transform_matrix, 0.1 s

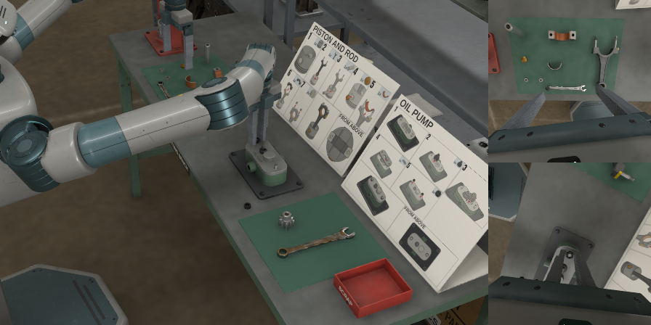R 685 -214 877, 0 0 -100, 99 12 0, 24. L 660 196 953, 0 0 -100, 0 -100 0, 128. Base. Camera -193 -1442 1958, 45 65 -61, 84 -55 2
right matrix: -0.120 0.993 0.000 0.685 0.993 0.120 0.001 -0.214 0.001 0.000 -1.000 0.877; gripper: 0.024
left matrix: 1.000 0.001 -0.002 0.660 0.001 -1.000 0.001 0.196 -0.002 -0.001 -1.000 0.953; gripper: 0.128
base: 0.000 0.000 0.000

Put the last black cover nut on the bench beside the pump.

right matrix: -0.116 0.993 -0.001 0.685 0.993 0.116 0.001 -0.214 0.001 -0.001 -1.000 0.877; gripper: 0.000
left matrix: 1.000 0.001 -0.004 0.660 0.001 -1.000 0.003 0.197 -0.004 -0.003 -1.000 0.953
